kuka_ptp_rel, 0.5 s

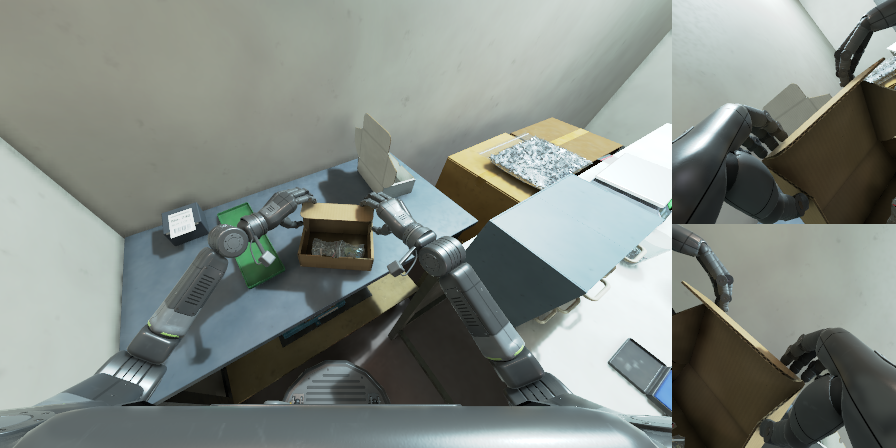R joints 7 26 -20 115 35 -29 -6, 489 -97 191, 59 38 -71, 59 39 70, 62, tips 14 10 124, 20 88 125, 4 86 125, -13 82 121, -26 82 111. L joints 14 28 -22 107 63 -30 -29, 506 88 191, 52 -48 -71, -52 49 -71, 60, tips 15 -12 125, 21 -88 125, 4 -84 125, -12 -82 121, -28 -84 109. Torso joints 396. Base. Head 0 50. Camera 66 0 664, 64 0 -77, 0 -100 0

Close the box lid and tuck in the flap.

R: PTP_REL {A1 -4.22, A2 -10.49, A3 1.13, A4 10.49, A5 -19.68, A6 -28.30, A7 8.68}
R: GRIP(65.7)
R: SET_thumb({thumb_x -0.2, thumb_y -3.9, thumb_z 0.0})
R: SET_index({index_x 0.7, index_y 1.6, index_z -0.4})
R: SET_middle({middle_x -0.1, middle_y 2.5, middle_z 0.0})
R: SET_ring({ring_x 0.0, ring_y 5.4, ring_z 0.0})
R: SET_little({little_x -0.3, little_y 2.5, little_z 0.8})
L: PTP_REL {A1 -5.13, A2 -6.73, A3 3.00, A4 12.83, A5 -29.48, A6 -25.32, A7 22.43}
L: GRIP(66.0)
L: SET_thumb({thumb_x -2.3, thumb_y 5.3, thumb_z 0.0})
L: SET_index({index_x 0.8, index_y -2.9, index_z 0.6})
L: SET_middle({middle_x 0.0, middle_y -2.6, middle_z 0.0})
L: SET_ring({ring_x 0.1, ring_y -5.4, ring_z 0.0})
L: SET_little({little_x 1.1, little_y -2.5, little_z 0.2})
